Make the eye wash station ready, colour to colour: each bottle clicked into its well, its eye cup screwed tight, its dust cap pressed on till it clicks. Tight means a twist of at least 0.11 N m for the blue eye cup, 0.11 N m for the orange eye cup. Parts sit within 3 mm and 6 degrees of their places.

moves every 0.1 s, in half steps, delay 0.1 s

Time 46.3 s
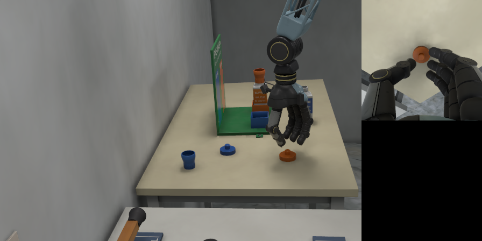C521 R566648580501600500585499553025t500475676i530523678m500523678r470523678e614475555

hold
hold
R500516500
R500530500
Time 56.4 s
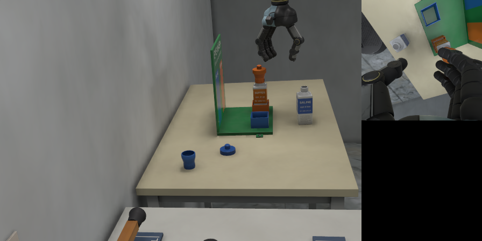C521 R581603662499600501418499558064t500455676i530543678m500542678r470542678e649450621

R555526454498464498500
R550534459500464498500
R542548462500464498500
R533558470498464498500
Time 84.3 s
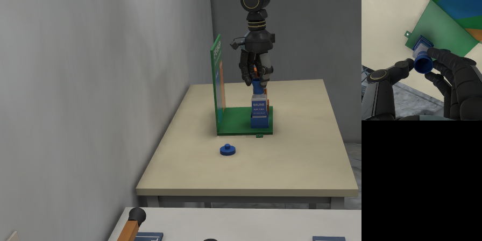C521 R556619645500600500475500597038t500472675i530519676m500534679r470519676e626465606

R496504499500602498500
R496504501500600500500
R496504501500600500500
R498504502498602500500
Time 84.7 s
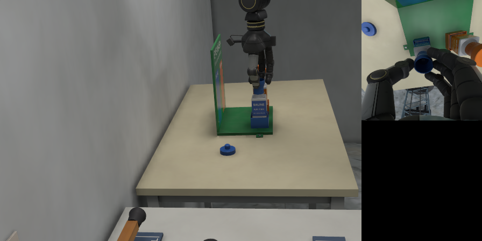C521 R555619645500600500549500587038t500472675i530519676m500534679r470519676e621468596

R498504502500602500500
R498504502500600500500
R498504502500598500500
R501504504500596500500
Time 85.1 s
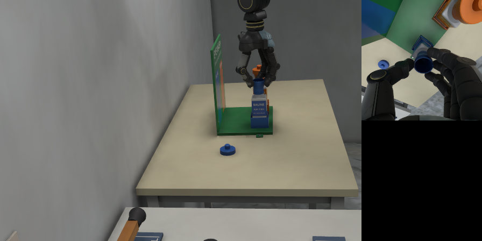C521 R555619645500600500596500529038t500472675i530519676m500534679r470519676e617471586

R503504504500596500500
R503504504500588500500
R503504504500576500500
R505504503500552500500
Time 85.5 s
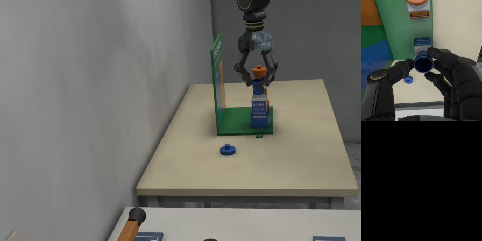C521 R554619645500600500592500461038t500472675i530519676m500533679r470519676e613476577

hold
R504502499500506500500
R504502501
hold
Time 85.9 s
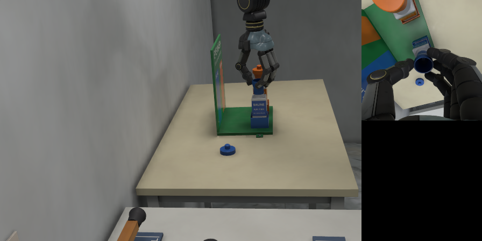C521 R555619646500600500580500441038t500472675i530519676m500534679r470519676e612478575

R504504501500504500500t500516495i500498499m500481495r500498499
R504504501500510500500i500497499
R502502502500514500500t500517495r500498499
R504504501500514500500m500480495
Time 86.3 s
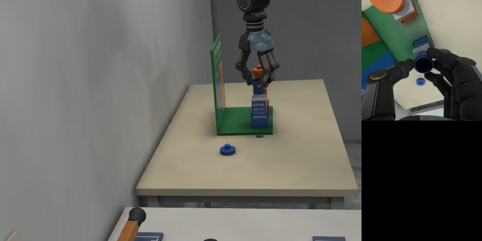C521 R554619646500600500578500438038t500473675i530518676m500534679r470518675e612478575

R504504501500512500500t500516495
hold
hold
R504502499
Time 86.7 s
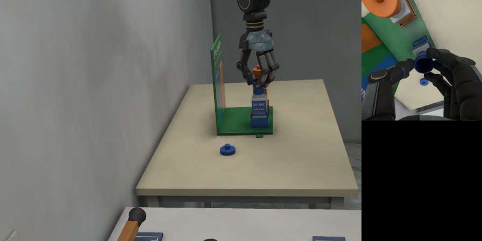C521 R554619646500600500574500432038t500473675i530517676m500534679r470517675e611478574

R504498499500498500500
R504494501
R504492501500498498500
hold
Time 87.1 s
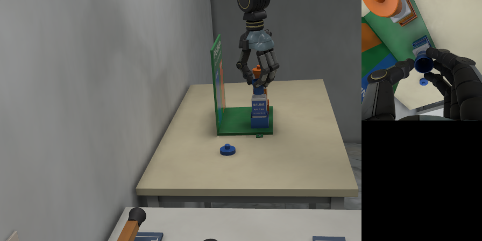C521 R555619646500600500575500433038t500473675i530517676m500534679r470517675e612478574

R504494501500500500500t500517494m500478494r500498500
hold
Rt500513496i500499500m500484496r500499500
Rt500504499m500494499r500501500
Rt500499500i500501500m500501500r500502500
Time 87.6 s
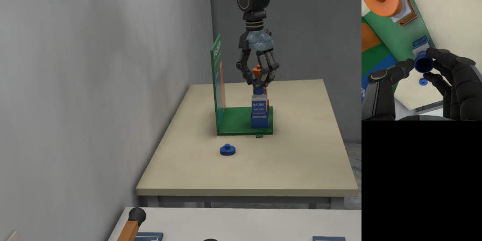C521 R554619646500600500575500434038t500473675i530517676m500534680r470515675e612478574

Rr500502500
R502498500i500502500m500501500r500502500
Rt500500499i500502500r500502500
Rt500498499i500504500m500503499r500504500
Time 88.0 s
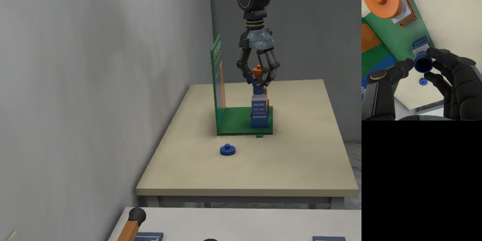C521 R555618646500600500575500433042t500471676i530518676m500536680r470518675e612478574

Rt500493500i500510501m500506499r500511501
Rt500488500i500515502m500506499r500516502
Rt500491501i500514502m500503499r500514502
Rt500495500m500499499
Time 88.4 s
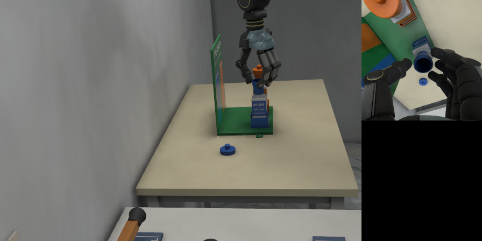C521 R555618646500600500575500434055t500463675i530530677m500541679r470530676e612478574

Rm500497499r500504501
R500496500i500502500m500497500r500502501
R500478500m500497500r500502501
R497460494500498500500
